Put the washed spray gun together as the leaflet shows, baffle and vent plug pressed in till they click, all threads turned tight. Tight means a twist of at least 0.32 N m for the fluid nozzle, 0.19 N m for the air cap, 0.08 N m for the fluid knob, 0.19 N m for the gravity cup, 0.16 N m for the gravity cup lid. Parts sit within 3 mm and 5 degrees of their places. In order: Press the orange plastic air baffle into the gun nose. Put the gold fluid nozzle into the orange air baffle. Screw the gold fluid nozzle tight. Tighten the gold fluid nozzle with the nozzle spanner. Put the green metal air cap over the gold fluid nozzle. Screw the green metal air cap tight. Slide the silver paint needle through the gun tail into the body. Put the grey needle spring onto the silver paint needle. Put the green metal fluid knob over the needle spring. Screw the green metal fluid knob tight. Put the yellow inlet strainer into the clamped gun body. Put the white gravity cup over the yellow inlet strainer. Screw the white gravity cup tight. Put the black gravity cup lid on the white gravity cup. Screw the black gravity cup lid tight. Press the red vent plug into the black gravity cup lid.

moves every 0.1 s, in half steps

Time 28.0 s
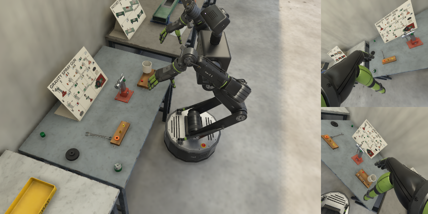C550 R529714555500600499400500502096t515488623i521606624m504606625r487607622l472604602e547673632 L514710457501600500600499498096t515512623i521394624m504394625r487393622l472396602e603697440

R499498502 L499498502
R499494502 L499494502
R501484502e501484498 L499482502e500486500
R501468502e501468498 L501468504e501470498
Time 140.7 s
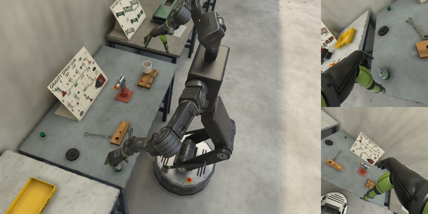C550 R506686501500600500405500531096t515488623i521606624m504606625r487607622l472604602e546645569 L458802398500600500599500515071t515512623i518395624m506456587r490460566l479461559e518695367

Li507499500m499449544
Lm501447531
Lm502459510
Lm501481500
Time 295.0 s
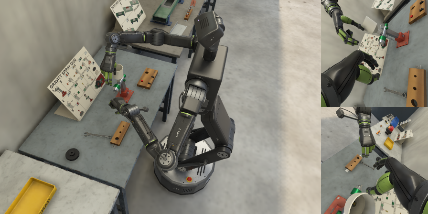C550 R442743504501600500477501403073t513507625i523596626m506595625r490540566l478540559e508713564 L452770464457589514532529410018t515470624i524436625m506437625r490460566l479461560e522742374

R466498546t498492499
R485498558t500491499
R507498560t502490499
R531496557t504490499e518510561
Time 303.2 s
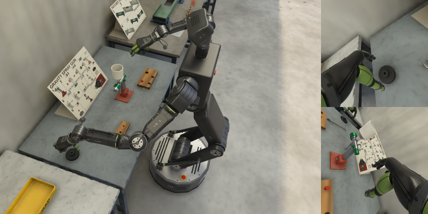C550 R477755577457589514421471446083t515497624i523596626m506596625r490540566l479539560e579719626 L390800417500600500600500491090t515506625i524400626m507401626r490460566l479461560e488751402

hold
hold
L504500499
L502508501
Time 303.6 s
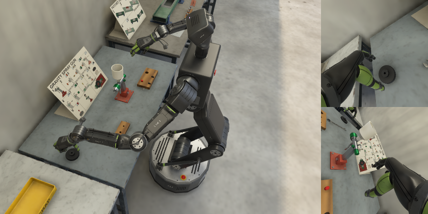C550 R477755577457589514421471445083t515497624i523596626m506596625r490540566l479539560e580719626 L390800417500600500600500491090t515506625i524400626m507401626r490460566l479461560e488751402

L501516502
L502520501
L504522499
L504522499
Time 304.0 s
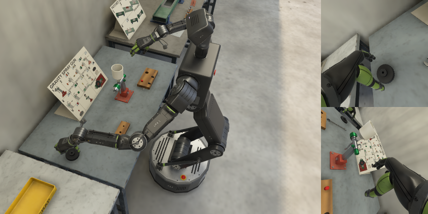C550 R477755577457589514421471446083t515497624i523596626m506596625r490540566l479539560e580719626 L390805417500600500600500491090t515506625i524400626m507401626r490460566l479461560e489752403

L502518501
L502510501
L500502500
hold
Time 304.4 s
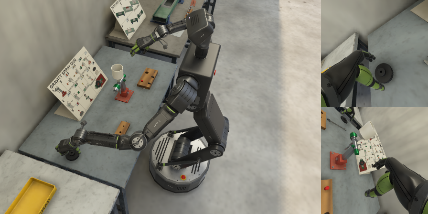C550 R477755577457589514421471446083t515497624i523596626m506596625r490540566l479539560e580719626 L390808417500600500600500491090t515506625i524400626m507401626r490460566l479461560e488753404

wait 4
L504498501
hold
L502498501
hold
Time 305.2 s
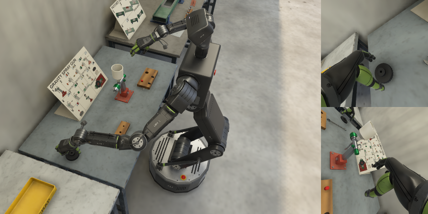C550 R477755577457589514421471446083t515497624i523596626m506596625r490540566l479539560e580719626 L390808417500600500600500491090t515506625i524400626m507401626r490460566l479461560e489753404

hold
L502498501
L503502503
L505506504
L505508504
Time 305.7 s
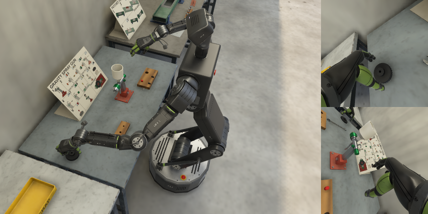C550 R477755577457589514421471446083t515497624i523596626m506596625r490540566l479539560e580719626 L390810417500600500600500491090t515506625i524400626m507401626r490460566l479461560e489754404

L505506504
L505508504
L505508506
L505508504
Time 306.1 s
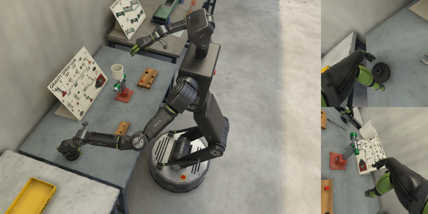C550 R477755577457589514421471446083t515497624i523596626m506596625r490540566l479539560e580719626 L391812418500600500600500491090t515506625i524400626m507401626r490460566l479461560e489755405

L503508503
L502508501
L502508501
L502508501
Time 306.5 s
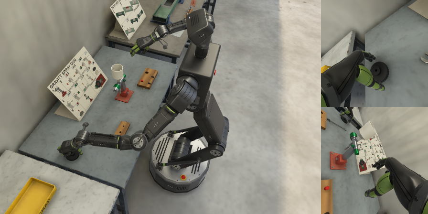C550 R477755577457589514421471446083t515497624i523596626m506596625r490540566l479539560e580719626 L391814419500600500600500491090t515506625i524400626m507401626r490460566l479461560e489755405

L502508501
L502508501
L502508501
L502508501
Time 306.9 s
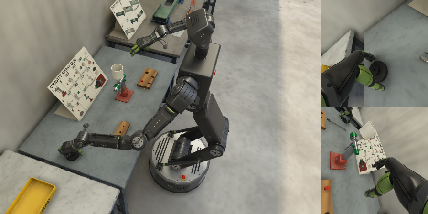C550 R477755577457589514421471446083t515497624i523596626m506596625r490540566l479539560e580719626 L391817419500600500600500491090t515506625i524400626m507401626r490460566l479461560e489756406

L502508501
L502508501
L502508499
L501508498
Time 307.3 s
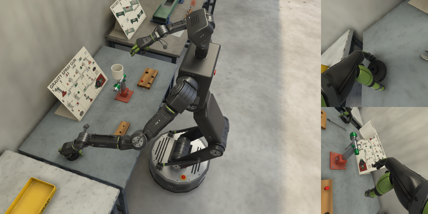C550 R477755577457589514421471446083t515497624i523596626m506596625r490540566l479539560e580719626 L391819419500600500600500491090t515506625i524400626m507401626r490460566l479461560e489757407

L502508501
L502498501t500501500i499499500
Lt500497501i499501500m500501500r500500499l500500499
Lt501493502i499503501m500503500r500500497l500500497
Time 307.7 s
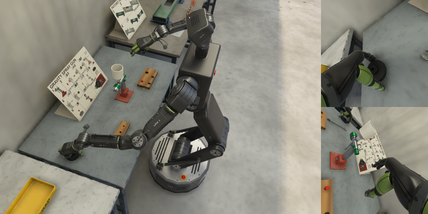C550 R477755577457589514421471446083t515497624i523596626m506596625r490540566l479539560e580719626 L391819419500600500600500491089t515505625i523401626m507401626r490460565l479461559e489757408

hold
Lr500500497l501499497
Lt500498500r500500497
Lt500498500i500501500m500501500l501499498
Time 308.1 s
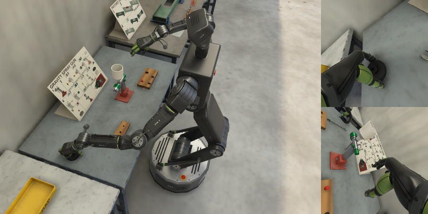C550 R477755577457589514421471446083t515497624i523596626m506596625r490540566l479539560e580719626 L391819419500600500600500491082t515500626i523403627m506403626r490460561l479460555e489757408

Lt500493501i500503500m500504500r500500497l500500498
Lt500489501i500505500m500506500l500500498
Lt500489501i500505500r500499497l500500498
Lt500490500m500504500l500499498
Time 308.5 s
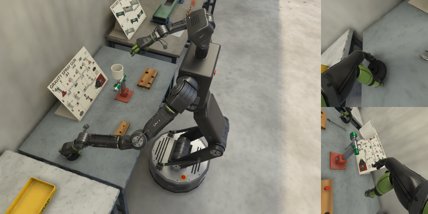C550 R477755577457589514421471446083t515497624i523596626m506596625r490540566l479539560e580719626 L391819419500600500600500491074t515496627i523407627m506406626r490460559l479460553e489756408

Li500503500m500505500r500499498
Li500504500m500506500r500499499l500499499
L502498501t500491500r500499499l500499499
L502494501t501490500i500504500r500499499
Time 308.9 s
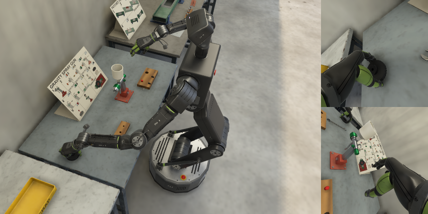C550 R477755577457589514421471446083t515497624i523596626m506596625r490540566l479539560e580719626 L391819419501600500600499491073t515495626i523408626m506407626r490459557l478458551e489756408

L502488499m500506499r500499499
L502476501i500505500r499499499
L505466504t500489499m500507499r499499499
L510454515499504502500
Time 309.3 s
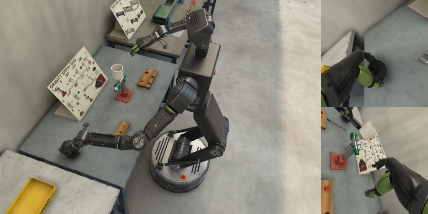C550 R477755577457589514421471446083t515497624i523596626m506596625r490540566l479539560e580719626 L392814419500600500600500490072t515496625i523408626m506408625r490458556l478458551e490756406

L518444530500508500500t500487500i500505501m500507500
L528436548500512500500t500486500i500507500m500508500
L535432564502516501500
L540430572501518498500
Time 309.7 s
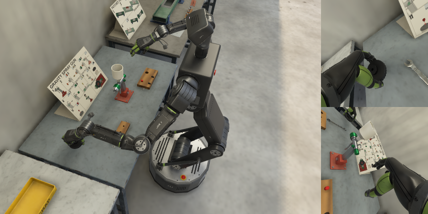C550 R477755577457589514421471446083t515497624i523596626m506596625r490540566l479539560e580719626 L398800431499600500598501481072t515496625i524409626m506408625r489457556l478458551e493755401

L541430574501518498500
L541430574500518500500
L543430575500518500500
L543428575501518498500
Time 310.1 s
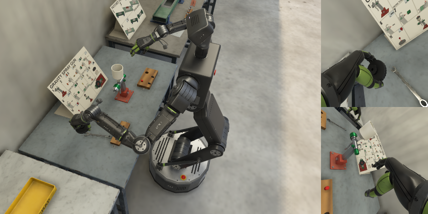C550 R477755577457589514421471446083t515497624i523596626m506596625r490540566l479539560e580719626 L407785446499600500595501468072t515496625i524409626m506408625r489457556l478458551e493754399

L541428574501518498500
L540428576502518499500
L541428574502518499500
L541428572500518500500
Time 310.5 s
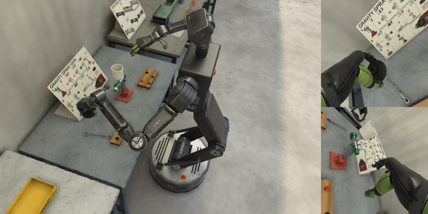C550 R477755577457589514421471446083t515497624i523596626m506596625r490540566l479539560e580719626 L415770463500600500590501456072t515496625i524409626m506408625r489457556l478458551e488752402

L541430574500518500500
L541430574500518500500
L541428574500518500500
L541428572501518498500
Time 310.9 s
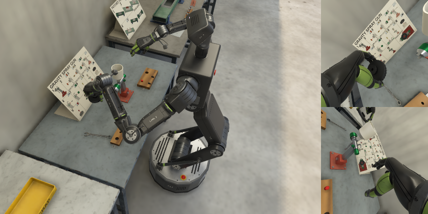C550 R477755577457589514421471446083t515497624i523596626m506596625r490540566l479539560e580719626 L424755479499600500583501444072t515496625i524409626m506408625r489457556l478458551e481748411

L541428572501518498500
L541432572500518500500
L543434575500518500500
L544440577502518501500
